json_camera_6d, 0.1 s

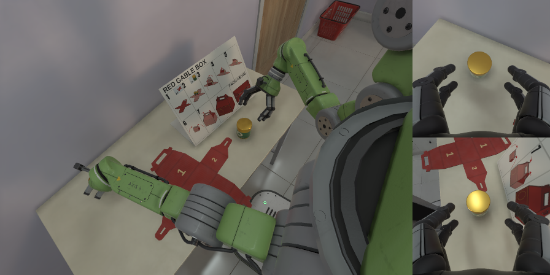R 193 -115 836, -44 76 49, -60 -65 47, 95, tips 18 -56 147, 18 55 147, -18 55 147, -18 -55 147. L -392 152 748, -52 22 83, 31 -86 42, 95, tips 18 56 146, 18 -55 146, -18 -55 146, -18 55 146. Base. Camera 791, -10 -52 -85
{"right": {"position": [0.193, -0.115, 0.836], "rotation": [-0.673, 0.087, -0.734, -0.597, -0.649, 0.471], "gripper": 0.095, "thumb": [0.018, -0.056, 0.147], "index": [0.018, 0.055, 0.147], "middle": [-0.018, 0.055, 0.147], "ring": [-0.018, -0.055, 0.147]}, "left": {"position": [-0.392, 0.152, 0.748], "rotation": [-0.798, -0.470, -0.377, 0.307, -0.856, 0.417], "gripper": 0.095, "thumb": [0.018, 0.056, 0.146], "index": [0.018, -0.055, 0.146], "middle": [-0.018, -0.055, 0.146], "ring": [-0.018, 0.055, 0.146]}, "base": [0.000, 0.000, 0.000]}

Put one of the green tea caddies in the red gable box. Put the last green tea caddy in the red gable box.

{"right": {"position": [0.199, -0.105, 0.845], "rotation": [-0.649, 0.142, -0.748, -0.652, -0.611, 0.450], "gripper": 0.095, "thumb": [0.018, -0.055, 0.147], "index": [0.018, 0.055, 0.147], "middle": [-0.018, 0.055, 0.147], "ring": [-0.018, -0.055, 0.147]}, "left": {"position": [-0.394, 0.160, 0.756], "rotation": [-0.794, -0.501, -0.344, 0.324, -0.828, 0.458], "gripper": 0.095, "thumb": [0.018, 0.056, 0.147], "index": [0.018, -0.055, 0.146], "middle": [-0.018, -0.055, 0.146], "ring": [-0.018, 0.055, 0.146]}, "base": [0.000, 0.000, 0.000]}
